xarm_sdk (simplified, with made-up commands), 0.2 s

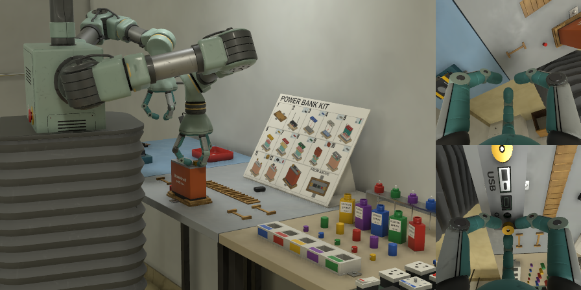R 380 -10 113, 1 -1 -100, 93 -37 1, 26, tips 0 -21 133, 18 10 132, -18 10 133. L 363 287 199, 0 0 -100, 20 -98 0, 24, tips 0 20 133, 17 -10 133, -17 -10 133. Base. Camera -219 -1910 577, 32 92 -20, 94 -33 -1
right.set_servo_cartesian([380.0, -9.9, 112.8, 179.5, 0.2, 68.2])
right.set_gripper_position(156)
right.move_thumb(0.0, -21.2, 132.9)
right.move_index(18.3, 10.2, 132.2)
right.move_middle(-18.4, 10.2, 132.7)
left.set_servo_cartesian([363.3, 287.2, 198.9, 179.9, 0.1, 11.8])
left.set_gripper_position(141)
left.move_thumb(0.0, 19.8, 132.7)
left.move_index(17.3, -10.2, 132.8)
left.move_middle(-17.0, -9.8, 132.7)
base.move(0.0, 0.0, 0.0)

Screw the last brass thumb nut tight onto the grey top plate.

right.set_servo_cartesian([379.5, -9.2, 112.9, 180.1, 0.1, 104.7])
right.set_gripper_position(155)
right.move_index(18.2, 9.9, 132.2)
right.move_middle(-18.4, 10.3, 132.8)
left.set_gripper_position(140)
left.move_thumb(0.0, 19.6, 132.3)
left.move_index(16.9, -9.8, 132.0)
left.move_middle(-17.2, -10.1, 132.8)
